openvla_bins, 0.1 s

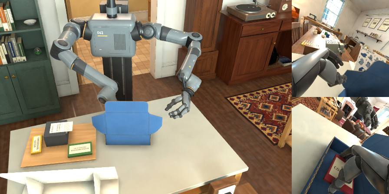R -93 153 1449, 1 82 57, 99 8 -14, 92, tips 17 -12 122, 28 98 126, 6 96 125, -17 96 121. L 119 72 1314, -84 54 -3, -36 -53 77, 31, tips 17 -23 123, 26 -71 125, 6 -71 124, -13 -40 66. Base. Camera 1829, 1 -81 -58

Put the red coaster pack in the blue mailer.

128 136 133 128 128 128 205 128 128 128 128 128 128 128 128 128 128 128 128 128 128 128 128 128 128 84 128 128 128 128 128 128 128 128 128 128 128 128 128 128 128
